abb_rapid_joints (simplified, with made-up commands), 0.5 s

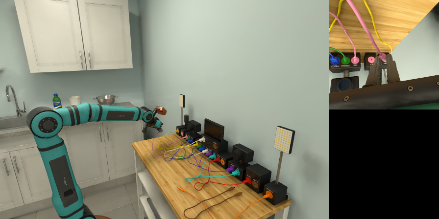R joints -5 -10 115 12 34 -18, 689 86 975, 66 18 -73, -27 96 0, 11. Camera -49 -910 1482, 60 76 -27, 78 -62 -3
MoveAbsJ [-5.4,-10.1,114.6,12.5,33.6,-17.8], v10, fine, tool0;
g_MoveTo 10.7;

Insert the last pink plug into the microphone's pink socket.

MoveAbsJ [-12.1,-1.8,110.4,-37.7,29.1,49.1], v500, fine, tool0;
g_MoveTo 0.0;
